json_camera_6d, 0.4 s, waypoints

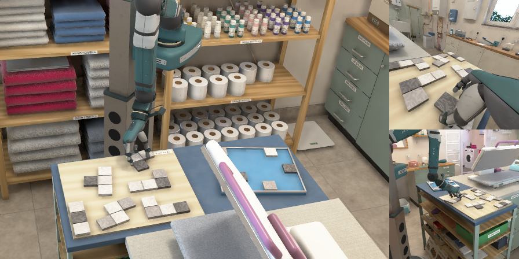R -198 105 1919, 26 94 23, -71 35 -61, 37, tips 16 11 124, 15 83 125, 6 44 74. Base. Camera 2099, 10 -82 -57
{"arm": {"position": [-0.198, 0.105, 1.919], "rotation": [0.654, 0.006, -0.757, -0.711, 0.347, -0.612], "gripper": 0.037, "thumb": [0.016, 0.011, 0.124], "index": [0.015, 0.083, 0.125], "middle": [0.006, 0.044, 0.074]}, "base": [0.000, 0.000, 0.000]}

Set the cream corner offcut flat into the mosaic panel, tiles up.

{"arm": {"position": [-0.199, 0.113, 1.927], "rotation": [0.625, -0.014, -0.780, -0.734, 0.331, -0.594], "gripper": 0.038, "thumb": [0.015, 0.011, 0.124], "index": [0.015, 0.083, 0.125], "middle": [0.006, 0.044, 0.074]}, "base": [0.000, 0.000, 0.000]}
